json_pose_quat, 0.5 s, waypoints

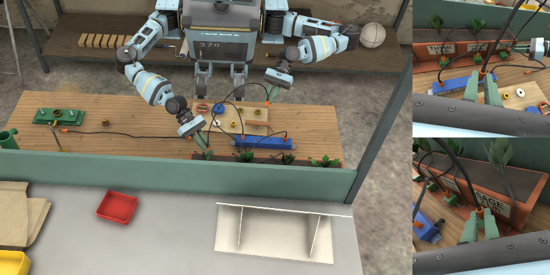R 691 -27 87, 61 62 -49, 71 -70 0, 12. L 514 219 196, 78 -37 -50, -42 -91 0, 12. Base. Camera 1731 64 1398, -64 -5 -77, -8 100 -1
{"right": {"position": [0.691, -0.027, 0.087], "rotation": [0.197, -0.796, -0.332, -0.466], "gripper": 0.012}, "left": {"position": [0.514, 0.219, 0.196], "rotation": [0.109, 0.846, -0.188, 0.487], "gripper": 0.012}, "base": [0.000, 0.000, 0.000]}

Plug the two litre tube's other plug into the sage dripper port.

{"right": {"position": [0.697, -0.022, 0.058], "rotation": [0.190, -0.801, -0.333, -0.460], "gripper": 0.000}, "left": {"gripper": 0.000}}
